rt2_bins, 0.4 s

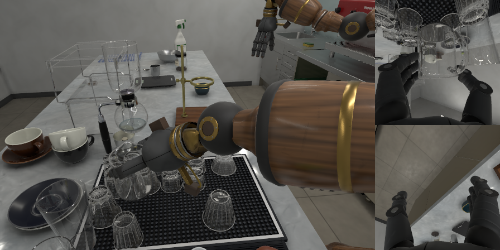R 699 -237 215, 0 0 -100, 0 100 0, 126, tips 0 -75 145, 23 74 147, 0 74 147, -23 74 147. L 580 640 166, 81 14 -57, -10 99 11, 75, tips 0 47 145, 23 -44 147, 0 -45 147, -23 -42 147. Camera 242 855 468, 57 -65 -50, -76 -65 -3

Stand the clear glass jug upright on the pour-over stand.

0 128 128 128 128 128 128 0 128 128 128 128 128 128 128 128 128 128 128 128 128 128 136 128 128 128 134 128 128 128 128 128 128 128 128 128 128 128 128
